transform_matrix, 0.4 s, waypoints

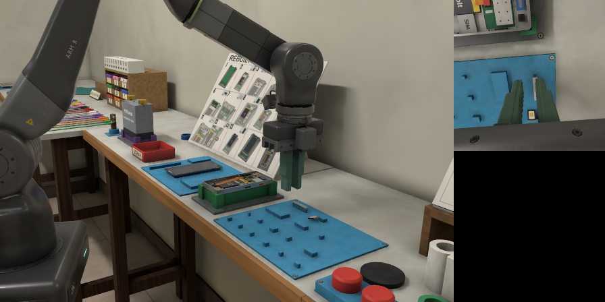R 576 -9 49, 0 0 -100, 92 39 0, 14. Camera 340 -779 333, 14 95 -27, 99 -14 0
matrix: -0.392 0.920 -0.004 0.576 0.920 0.392 0.002 -0.009 0.003 -0.003 -1.000 0.049; gripper: 0.014

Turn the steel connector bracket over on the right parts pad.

matrix: -0.392 0.920 -0.001 0.591 0.920 0.392 -0.001 -0.024 -0.001 -0.001 -1.000 0.040
